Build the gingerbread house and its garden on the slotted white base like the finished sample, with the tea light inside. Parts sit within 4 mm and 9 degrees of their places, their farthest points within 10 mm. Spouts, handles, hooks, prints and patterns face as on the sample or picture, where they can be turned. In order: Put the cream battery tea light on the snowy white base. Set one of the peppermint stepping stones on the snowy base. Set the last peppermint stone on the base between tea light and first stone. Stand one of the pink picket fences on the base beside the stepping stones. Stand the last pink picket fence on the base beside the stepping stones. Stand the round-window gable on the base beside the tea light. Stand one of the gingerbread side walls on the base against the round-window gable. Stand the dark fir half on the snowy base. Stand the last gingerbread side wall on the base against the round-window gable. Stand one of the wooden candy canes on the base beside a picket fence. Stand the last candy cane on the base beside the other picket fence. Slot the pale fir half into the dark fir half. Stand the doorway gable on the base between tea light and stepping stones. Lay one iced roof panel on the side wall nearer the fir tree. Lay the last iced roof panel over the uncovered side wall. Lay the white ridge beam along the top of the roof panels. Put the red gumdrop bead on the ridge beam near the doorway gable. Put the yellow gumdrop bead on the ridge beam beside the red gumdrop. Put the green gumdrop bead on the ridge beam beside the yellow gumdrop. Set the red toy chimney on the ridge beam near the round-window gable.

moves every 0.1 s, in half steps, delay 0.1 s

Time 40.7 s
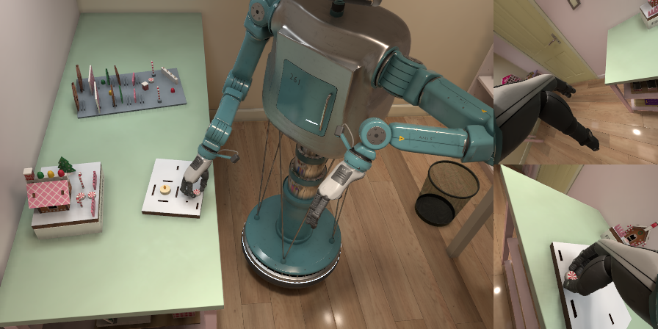C546 R474785482502600499424501435021t516528625i522563625m504563625e504742570 L562715416500600500567500574096t515512623i521394624m504394625e652662427

hold
Rt500496500i500506500
hold
Ri499502500
Ri499500500
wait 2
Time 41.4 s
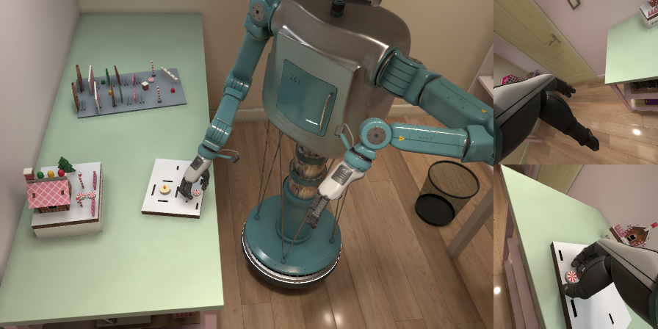C546 R474785482502600499424501435040t515519625i521574625m504573625e504742570 L562715416500600500567500574096t515512623i521394624m504394625e652662427

hold
R497486507499502502500i500501500m500502500
R493474517499504502500
R482470540500508500500
R472476566500514500500
R464482585500518500500
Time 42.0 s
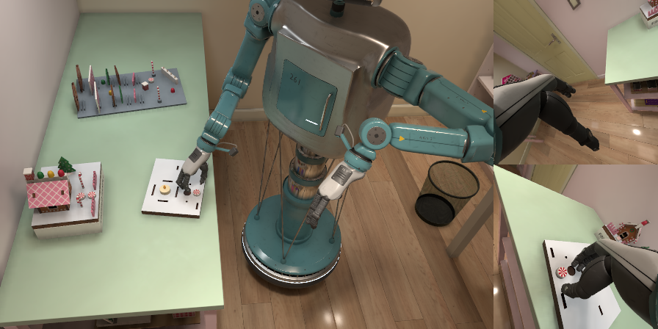C546 R472780488501600499421500438041t515519625i521575625m504575625e504742574 L562715416500600500567500574096t515512623i521394624m504394625e652662427

R461486594502522501500e493492572
R457488597502522501500
R457488599500522500500
R458488602501524498500
R458488602502524501500
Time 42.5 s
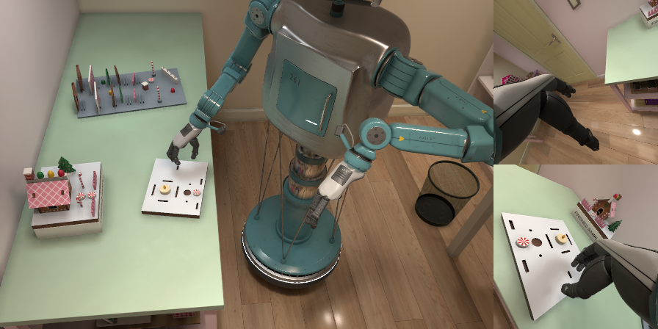C546 R461776513501600499411500455041t515519625i521575625m504575625e503739593 L562715416500600500567500574096t515512623i521394624m504394625e652663427

R456488601502522501500
R456490601502522501500
R456490601502522501500e506464567
R459488600502522501500e507462563
R459488600500524500500e511464558
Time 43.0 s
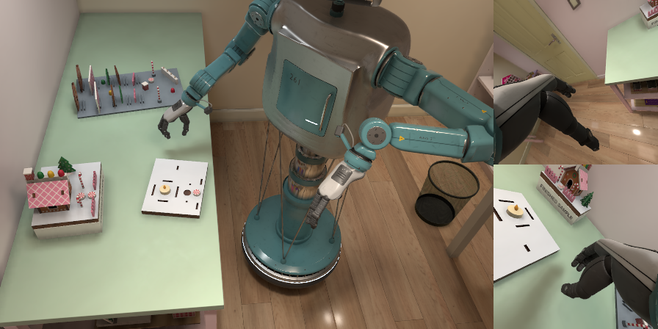C546 R450773540501600499403500474041t515519625i521575625m504575625e505731612 L562715416500600500567500574096t515512623i521394624m504394625e652663427

R456490601500524500500
R456490601502522501500
R458488602502522501500
R458488602502522501500
R458490602502524501500
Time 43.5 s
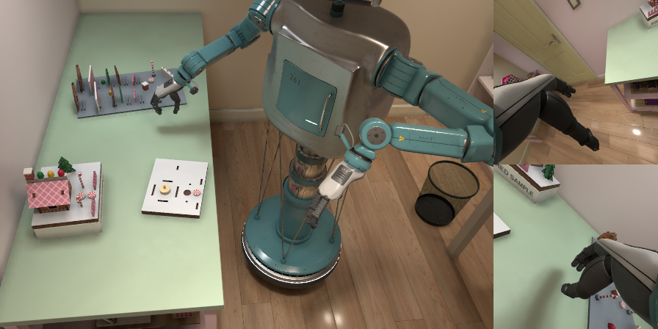C546 R439770567500600499400500495041t515519625i521575625m504575625e509722626 L562715416500600500567500574096t515512623i521394624m504394625e652663427

R456490601502524501500
R456488601502522501500e508474523
R456488601502522501500e503474520
R458488602502522501500e500478517
R458490602502524501500e499484513
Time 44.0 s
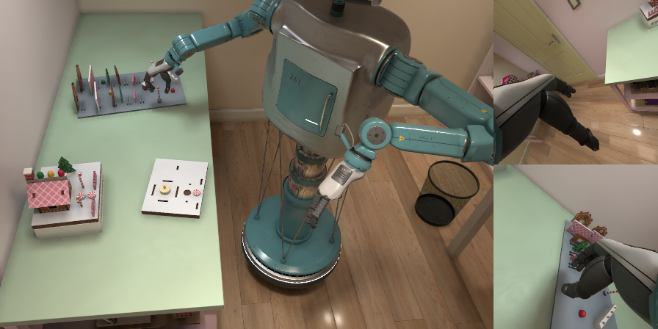C546 R428767595500600500401500515041t515519625i521575625m504575625e512715632 L562715416500600500567500574096t515512623i521394624m504394625e652662427

R459488600502524501500
R459490600500522500500
R457492599500522500500
R457502597502522501500
R460516590502520501500
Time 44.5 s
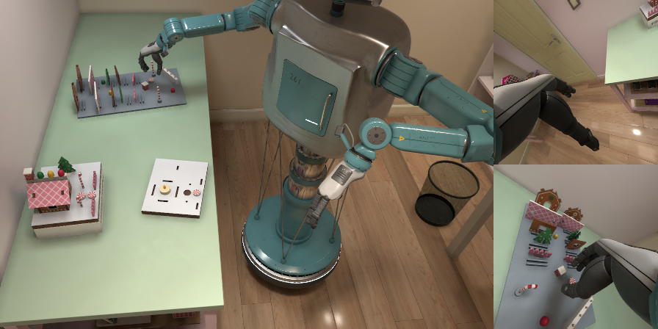C546 R417765621501600499407501536041t515519625i521575625m504575625e510711635 L562715416500600500567500574096t515512623i521394624m504394625e652662427

R471538568502516501500e477502493
R483556543501510503500e483510489
R492556520t500499500
R498542506
R500522500
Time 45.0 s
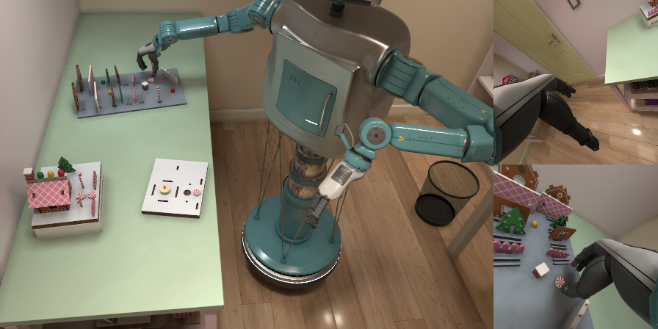C546 R411776635500600500411500545041t515519625i521575625m504575625e505713632 L562715416500600500567500574096t515512623i521394624m504394625e652663427

hold
hold
R503510499500502500500
R503522499
R503532499
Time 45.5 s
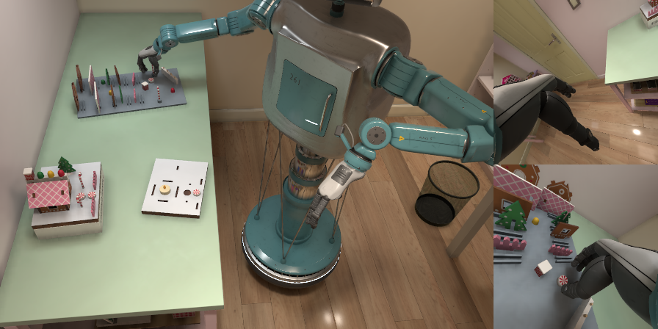C546 R412779635500600500411500545042t515518625i521575625m504575625e505714631 L562715416500600500567500574096t515512623i521394624m504394625e652663427

R503538499
R500534500
R500524500
R500512500
hold
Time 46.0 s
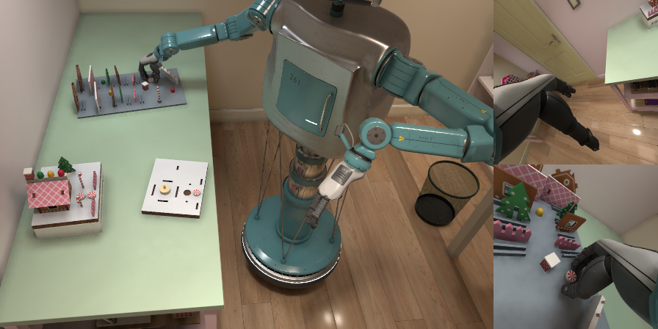C546 R412787634500600500411500546042t515518625i521575625m504575625e504717628 L562715416500600500567500574096t515512623i521394624m504394625e652663427

hold
R500500500t500503500i500498500m500498500
Rt500506500i500495500m500496500
Rm500496500
Rt500505500i500495500m500496500
Rt500505500i500495500m500496500
Rt500505500i500495500m500496500
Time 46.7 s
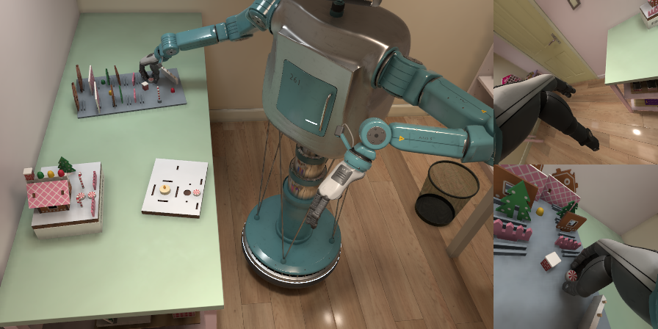C546 R412787634500600500411500545033t516524625i521571625m504572625e504718628 L562715416500600500567500574096t515512623i521394624m504394625e652663427

Rt500505500i500495500m500496500
Rt499505500i500495500m500496500
Rt499504500i500495500m500496500
Ri500497500m500496500
Rt500500499i501500500m500496501
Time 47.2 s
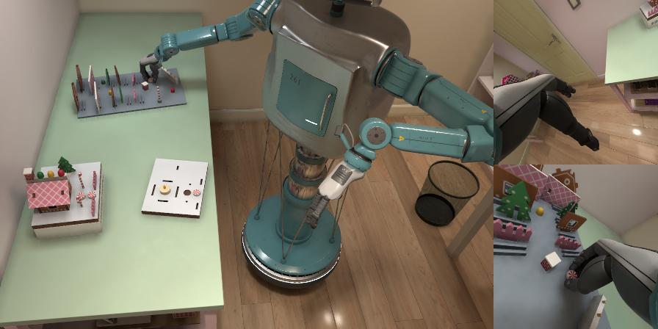C546 R412787634500600500411500545019t515530625i521563626m504565625e504718628 L562715416500600500567500574096t515512623i521394624m504394625e652663427

R500500500501500498500m500496500
Rt500505499i500497499m500500499
Rt501510498i499494499m500500499
hold
Rt501509498i500494498m500498499
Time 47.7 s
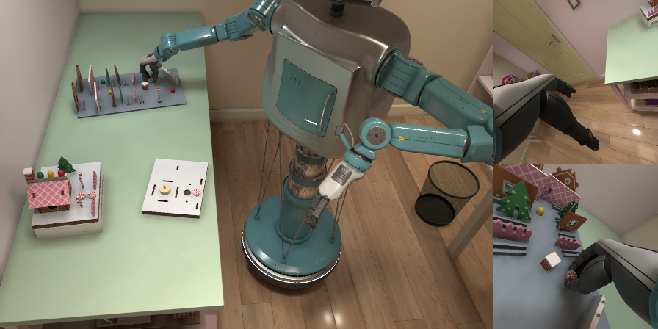C546 R412787634500600501411500545017t515531624i521563625m504563625e503717628 L562715416500600500567500574096t515512623i521394624m504394625e652663427

Ri500493498m500497499
hold
hold
R500486500
R500470500
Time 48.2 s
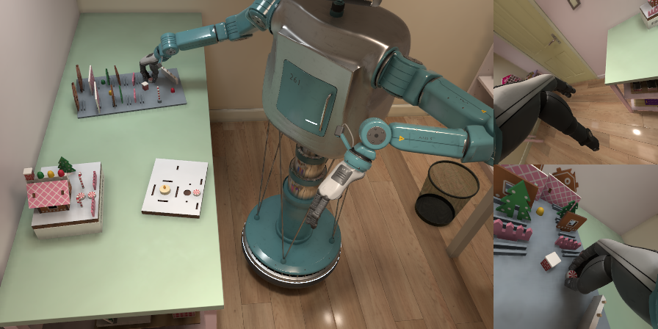C546 R412787634500600501411500545016t515532624i521562626m504563625e503717628 L562715416500600500567500574096t515512623i521394624m504394625e652663427

R500464500
R500468500t500510497
R500480500i499493498
Rt501510497
Rm501497499
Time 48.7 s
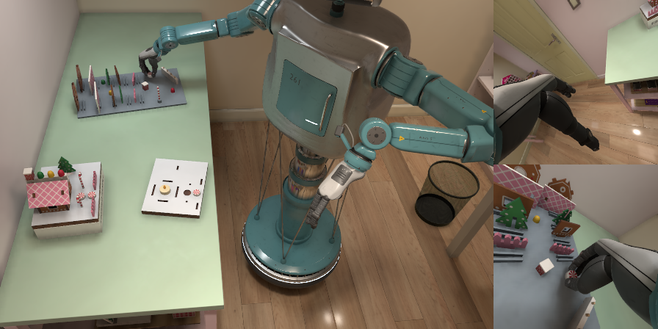C546 R412780634500600501411500545015t514532624i521562626m504563625e505715630 L562715416500600500567500574096t515512623i521394624m504394625e652663427

hold
Rt501510497i500492497
R500492500t501511497
R500476500m500496498
R499452497
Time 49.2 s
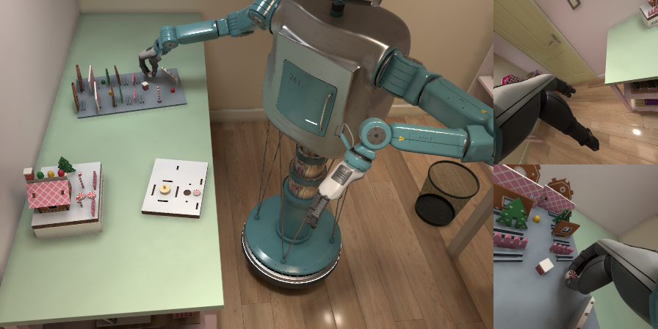C546 R412779634500600501411500546015t515532624i522562625m505563625e505715631 L562715416500600500567500574096t515512623i521394624m504394625e652663427

R502430494500498500500t501512497
R510424476500490500500i499492498e513468527
R520432450500480500500
R528456423498472499500
R534484408498466499500
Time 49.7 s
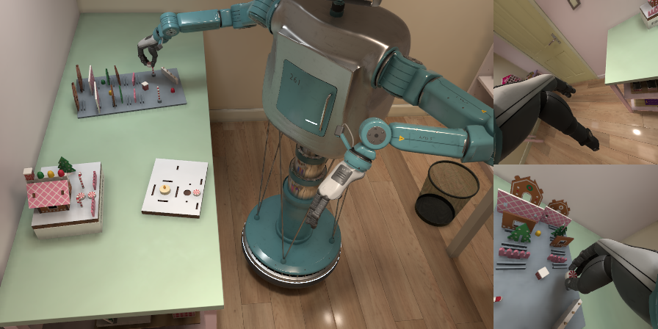C546 R414763629500600501408500539015t515532624i522562625m504563625e508709636 L562715416500600500567500574096t515512623i521394624m504394625e652663427

R538504399498462499500
R540510398498462499500
R538512397498460499500e506498502
R538514397498460499500e497496501
R539514395498462499500e490500498
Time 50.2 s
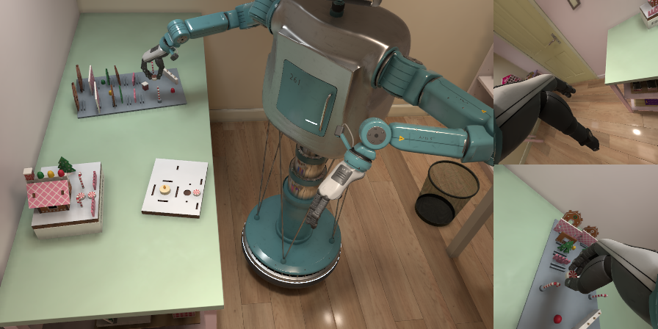C546 R422762605500600500400500510015t515532624i521562626m504563625e512709637 L562715416500600500567500574096t515512623i521394624m504394625e652663427

R539512395498462499500
R538512397498460499500
R538512397498460499500
R538512397498462499500
R538512397498462499500
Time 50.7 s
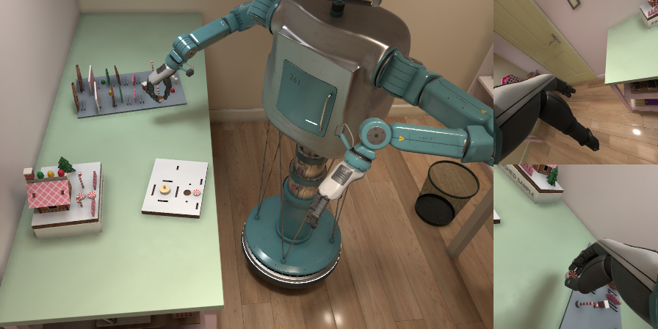C546 R434766575500600499405500470015t515532624i521562626m504563625e507710635 L562715416500600500567500574096t515512623i521394624m504394625e652663427

R538512397498462499500
R538512397498462499500
R538512397498460499500
R538514397498460499500
R538514397498462499500
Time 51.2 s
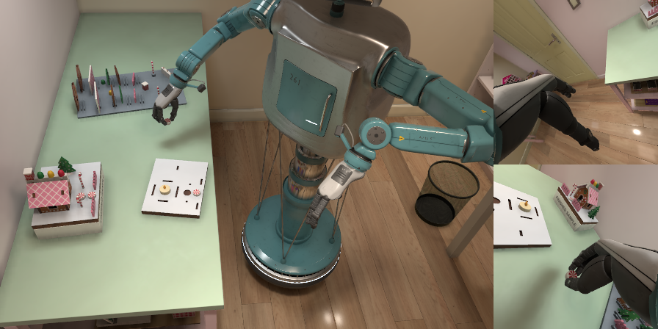C546 R444769547501600499421500439015t515532624i521562626m504563625e496714627 L562715416500600500567500574096t515512623i521394624m504394625e652663427

R539512395498462499500
R539512395498460499500
R540512398498460499500t502512497
R538512397498462499500
R539512395498462499500
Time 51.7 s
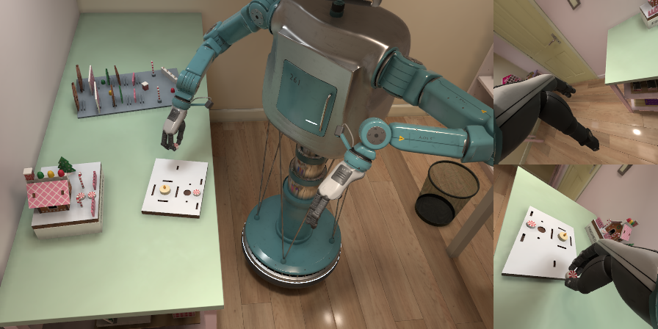C546 R454772519501600499448500415015t515532625i521562626m504563625e485721611 L562715416500600500567500574096t515512623i521394624m504394625e652663427

R538512397497462501500
R538512397498462499500
R538516403498464499500
R532520414498468499500
R525524437498476499500
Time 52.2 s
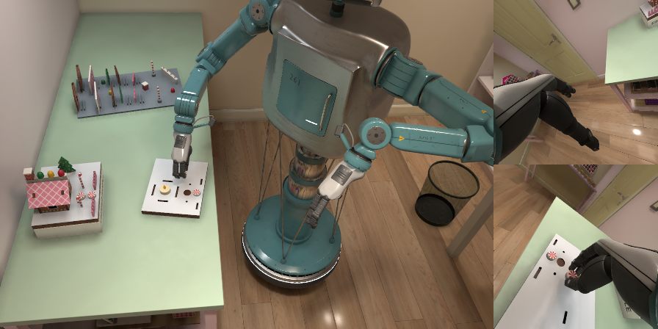C546 R463776495501600499477499403015t515532625i521562626m504563625e480728587 L562715416500600500567500574096t515512623i521394624m504394625e652663427

R514528465498486499500
R506524485
R501512496
hold
R499500502500500500500
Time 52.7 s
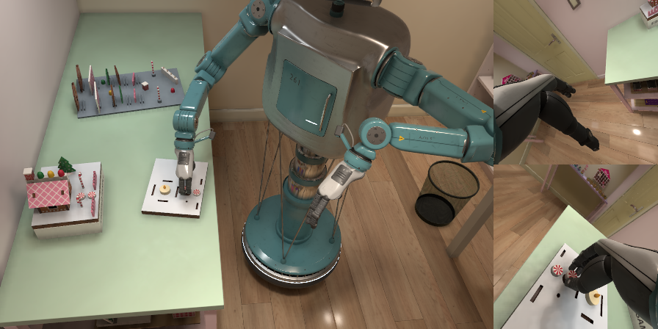C546 R467782483502600498492498400015t515532625i521562626m504563625e480730578 L562715416500600500567500574096t515512623i521394624m504394625e652663427

hold
hold
R498504499503500499500
R496508499507500498500
R496510499505500498500
R498510499
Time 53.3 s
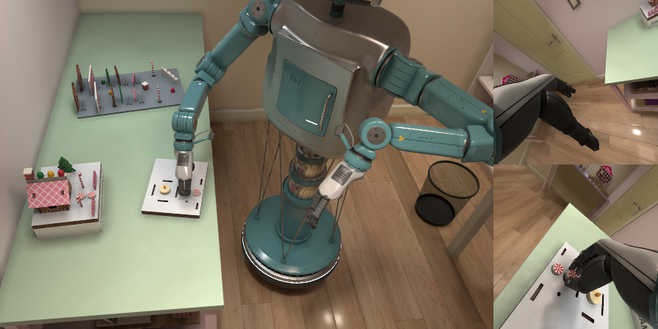C546 R467783483503600501492501400015t515532625i521562626m504563625e480730577 L562715416500600500567500574096t515512623i521394624m504394625e652663427

R500510500
R500506500
R500504500
R500504500
R500504500
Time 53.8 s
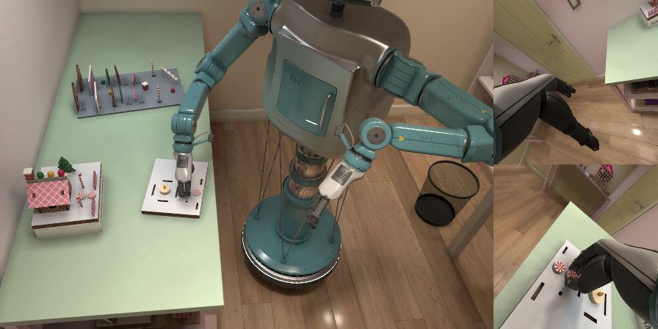C546 R467785483503600501492501400015t515532625i521562626m504563625e480730576 L562715416500600500567500574096t515512623i521394624m504394625e652663427

hold
hold
Rt501509498i499493498m500498500
Rt500503499i500498499m500499500
Rt500499500i500501500m500501500
Rt500499500i500501500
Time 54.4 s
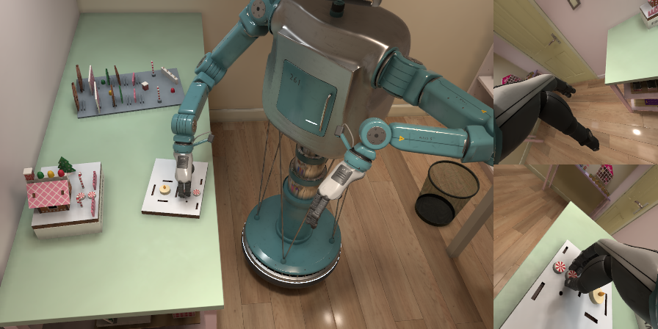C546 R467785483503600501492501400016t515532625i521562626m504563625e480730576 L562715416500600500567500574096t515512623i521394624m504394625e652663427

Rt500498500i500502500m500502500
Rt500498500i500503500m500503500
Rt500493500i500506500m500506500
Rt500489500i500510500m500511500
Rt500491500i500509500m500508500
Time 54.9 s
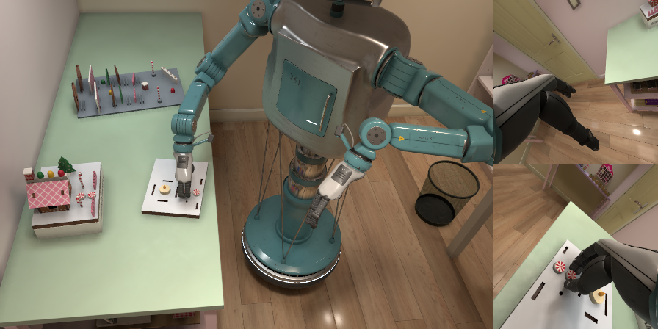C546 R467785483503600501492501400021t515529625i521565626m504566625e480730576 L562715416500600500567500574096t515512623i521394624m504394625e652663427

Ri500507499
Ri500503500
Ri499500500m500501500
Ri500499500
Rt501500500m500501501
Ri500499500m500501501
hold
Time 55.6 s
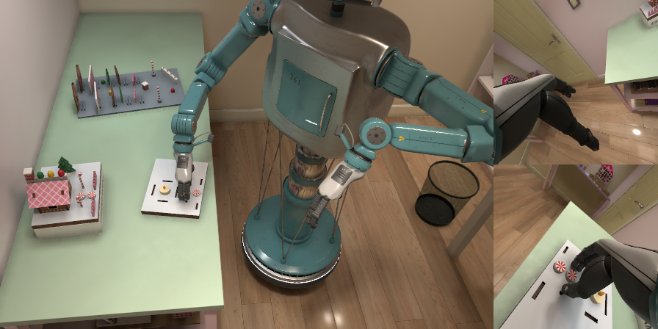C546 R467785483503600501492501400040t515519625i521574625m504575625e480730576 L562715416500600500567500574096t515512623i521394624m504394625e652663427

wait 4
Rm500502500
hold
hold
R500490500
R500474500
R490460513498504499500m500498500
R480454535498510499500
R467460558497516497500
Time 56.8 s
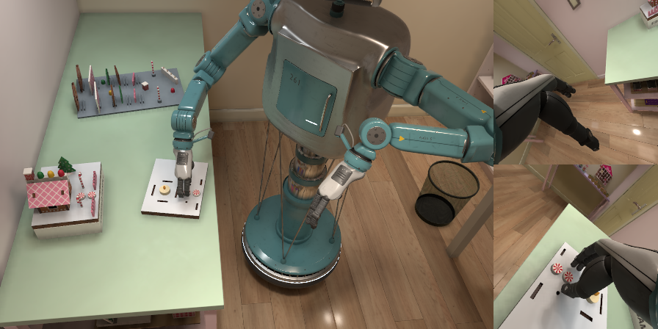C546 R466780484503600501491501400041t515519625i521574625m504576625e479729578 L562715416500600500567500574096t515512623i521394624m504394625e652663427

R457472576496522494500
R451484586496526494500
R448490594496528494500
R447492595496528494500
R447494595496528494500
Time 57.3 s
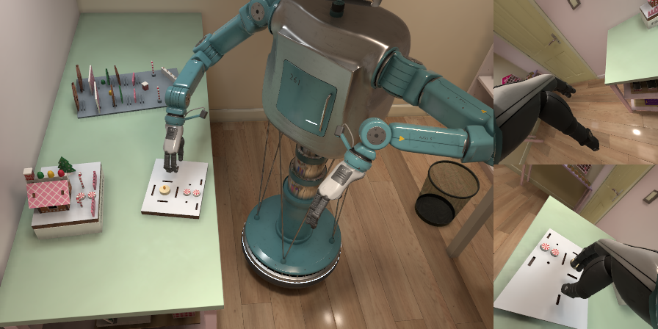C546 R455773504507600496471498404040t515519625i521574625m504574625e477723598 L562715416500600500567500574096t515512623i521394624m504394625e652663427

R446494595495528496500
R446494595495528496500
R447494595496528494500
R447494597496528494500e513446559
R447492597496528494500e516450553
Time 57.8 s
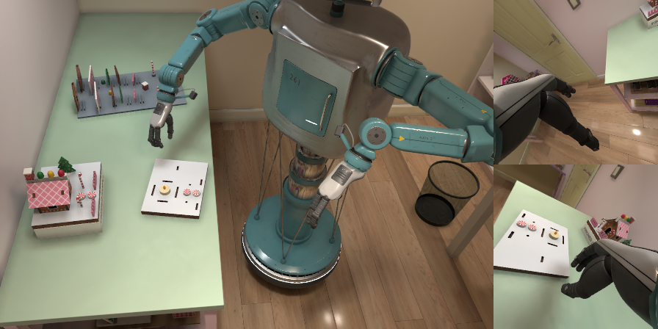C546 R441771529510599489447496415040t515519625i521574625m504574625e479709619 L562715416500600500567500574096t515512623i521394624m504394625e652663427

R447494595496528494500
R447494595496528494500
R447494597495528496500
R447494597495528496500
R447494595496528494500
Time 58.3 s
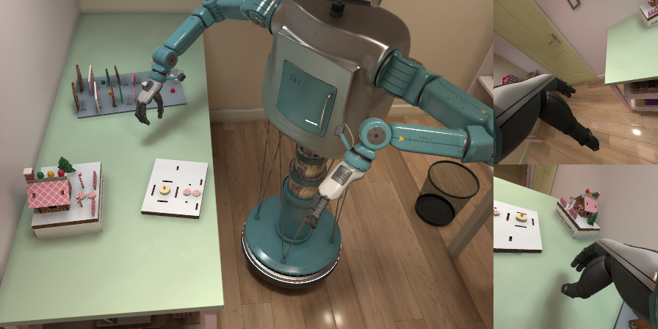C546 R428769554511598481427495432040t515519625i521574625m504574625e484697631 L562715416500600500567500574096t515512623i521394624m504394625e652663427

R447494595496528494500
R447494595496530494500
R449494598496530494500
R449494596496528494500
R448496594495528496500
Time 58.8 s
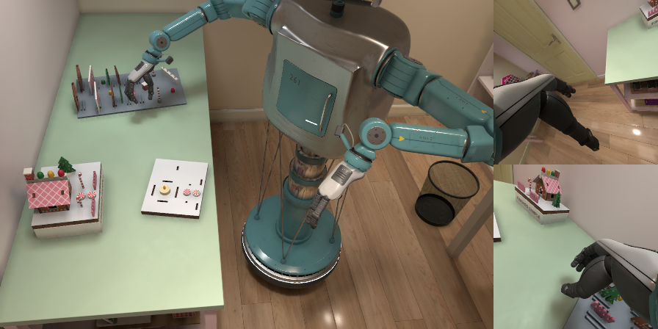C546 R414767580511596473411497454040t515519625i521574625m504574625e490698634 L562715416500600500567500574096t515512623i521394624m504394625e652663427

R448500594497528497500
R454514583498524495500
R463532567498520495500
R475540542499514497500
R488540519
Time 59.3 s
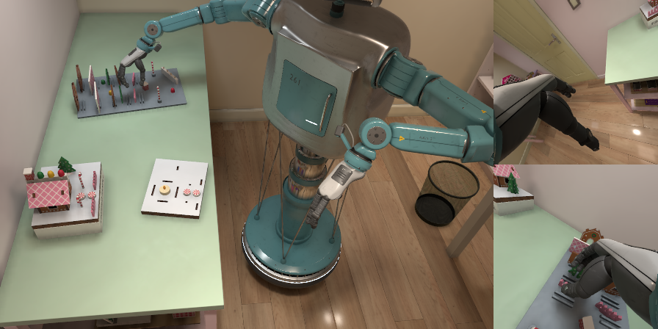C546 R402770602508594467403500475040t515519625i521574625m504574625e488703631 L562715416500600500567500574096t515512623i521394624m504394625e652663427

R499528504
hold
hold
Rt500502499
Rt500507499i500494500m500494500
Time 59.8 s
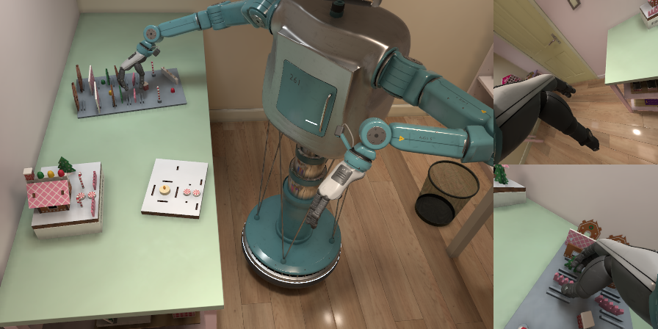C546 R400775605508594467402500478040t515519625i521574625m504574625e487706628 L562715416500600500567500574096t515512623i521394624m504394625e652663427

Rt500512500i500489500m500488500
Rt500505500i500494500m500494500
Rt500504499m500499499
Rt500501500i500498500m500497500
Rt500503500i500496500m500495500
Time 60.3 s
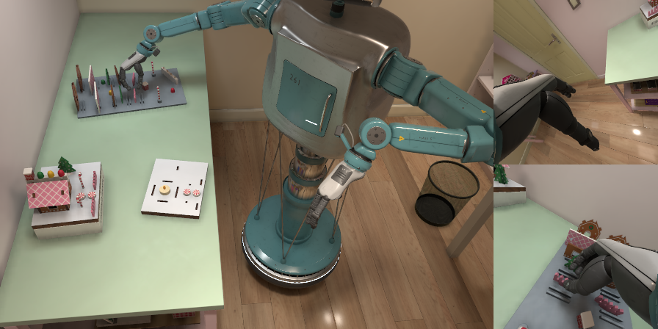C546 R400775605508594467402500478023t515528624i521566625m504566625e487706628 L562715416500600500567500574096t515512623i521394624m504394625e652663427

Ri500496500m500496500
Rt500501500i500499500m500499500
Rt500506499i500496499m500499500
Rt499500500i500499500m500499500
Rt500504499i500497499m500498499
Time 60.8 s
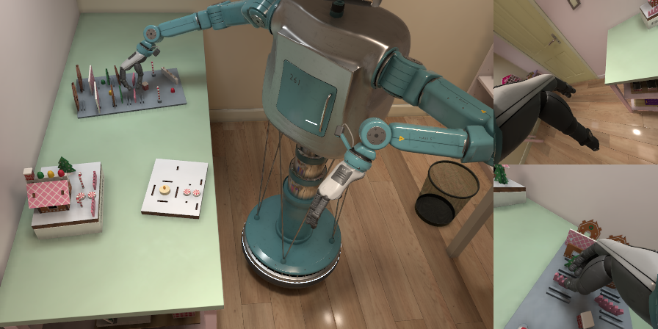C546 R400775605508594467402500478016t516531624i521562625m504562625e487706628 L562715416500600500567500574096t515512623i521394624m504394625e652663427

Rt500498500i500501500m500501500
Rt500499500m500501500
Rt500499501i500502501m500501501
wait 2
R500512500
R502528501
R502538501
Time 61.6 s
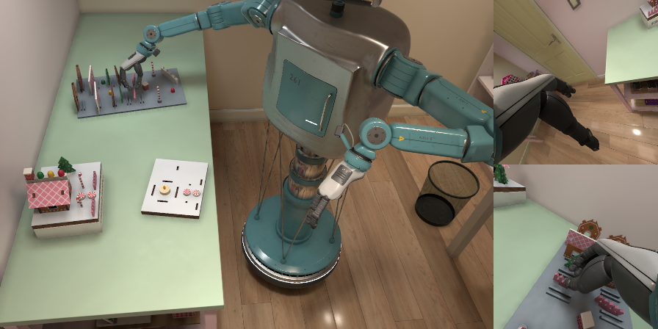C546 R400776605507594467402500478015t515532624i521562626m504562626e487707627 L562715416500600500567500574096t515512623i521394624m504394625e652663427

R499538502
R499528502
R500514500
hold
hold
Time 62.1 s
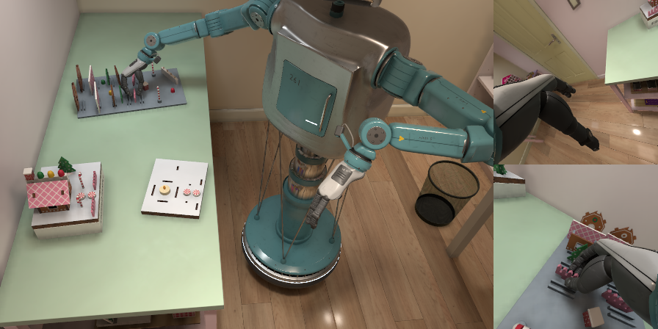C546 R400784605508594467402500478015t515532624i521562626m504562626e485711622 L562715416500600500567500574096t515512623i521394624m504394625e652663427

Rt500501500i500499500m500499500
Rt500505500i500494500m500494500
Rt500505500
Rt500505500i500494500m500494500
Rt500505500i500494500m500494500
Rt500503500i500494500m500494500
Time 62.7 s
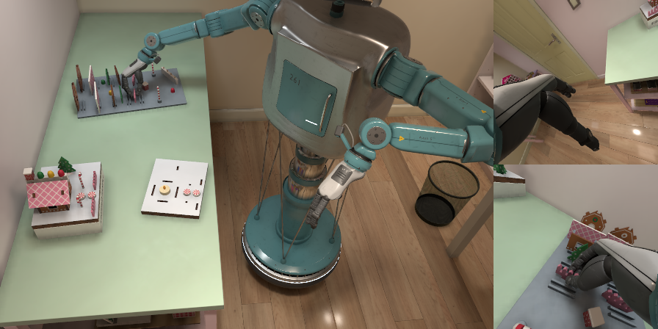C546 R400784605508594467402500478005t515537625i521556626m504556626e485711622 L562715416500600500567500574096t515512623i521394624m504394625e652663427

Rt500504498i500497498m500499498
Rt501509496i499495497m500499498
Rt501514494i499494496m500498497
Rt501512496
Ri500492497m500496498
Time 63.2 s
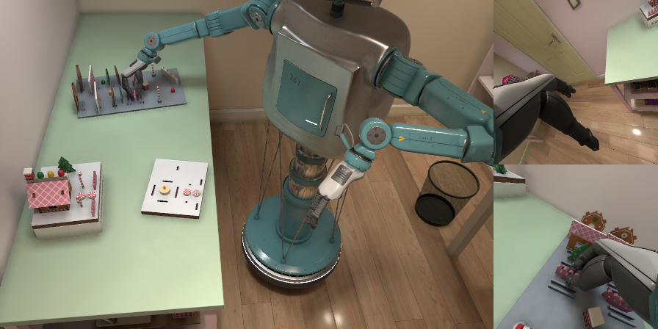C546 R400784605508594467403500478001t515539624i521555625m504555625e485711622 L562715416500600500567500574096t515512623i521394624m504394625e652663427

hold
hold
R500484500e503484514
R500468500e506474524
R500464500e508474523
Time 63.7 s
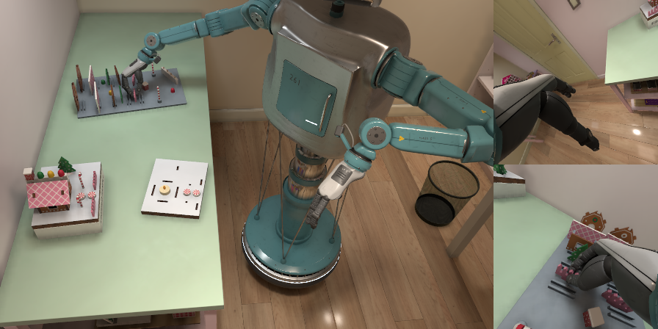C546 R400783605507594467402500478001t515539624i522554625m504555625e485710624 L561715416500600500567500574096t515512623i521394624m504394625e652663427

R500468500e505478519
R500480500
hold
hold
hold
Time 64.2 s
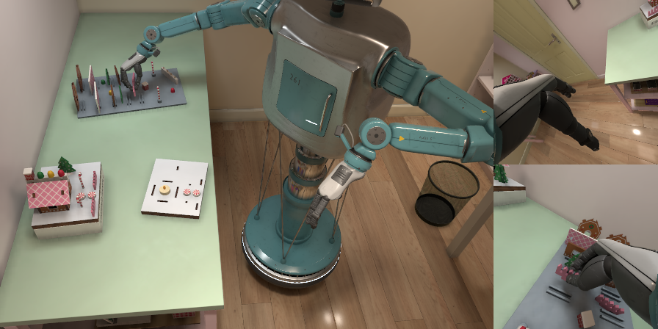C546 R400776605507594467402500478001t515539624i522554625m504555625e486705628 L562715416500600500567500574096t515512623i521394624m504394625e652663427

R500486500
R504470495
R514460475500502500500
R528460451501504498500
R539472427501504498500
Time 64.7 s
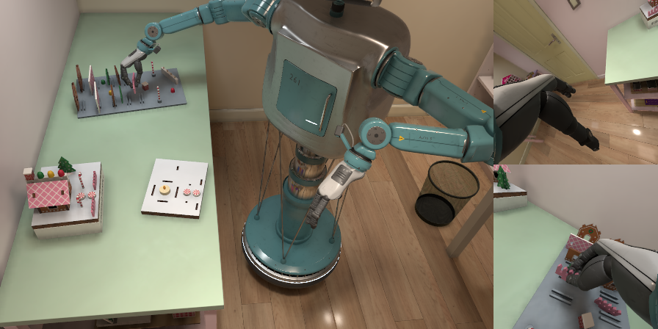C546 R402770601507594467402500479001t515539624i522554625m504555625e488702631 L562715416500600500567500574096t515512623i521394624m504394625e652663427

R549488414500504496500
R554498407498506495500e509490510
R554504405498506495500e515520500
R552506406500506496500
R550504406500506496500
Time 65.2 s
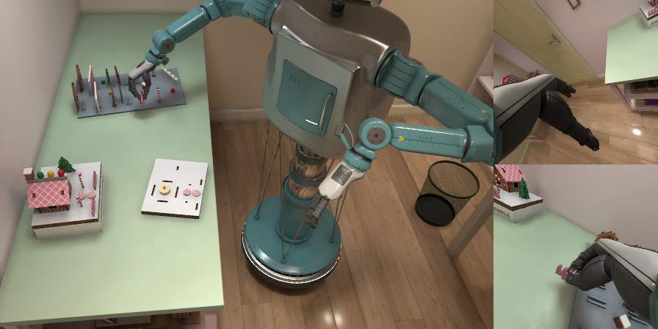C546 R415768578509594467402504483001t515539624i522554625m504555625e492696636 L562715416500600500567500574096t515512623i521394624m504394625e652663427

R552504406500508496500
R552504406500508496500
R552504406499506497500
R552506406499504497500
R552506406500506496500
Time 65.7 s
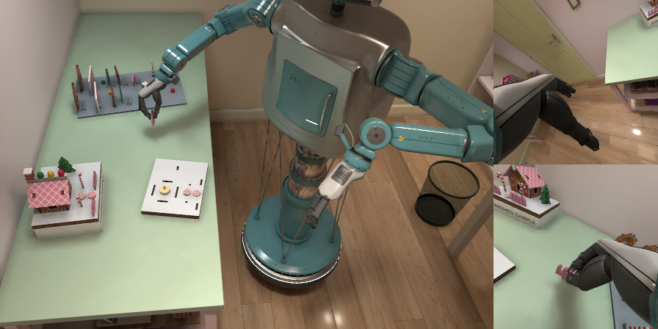C546 R429769553510594467401507489001t515539624i522554625m504555625e494710629 L562715416500600500567500574096t515512623i521394624m504394625e652662427

R552506406500506496500
R553506405500506496500
R554506405500504496500
R554504407500504496500e499550426
R552504406500506496500e502548419
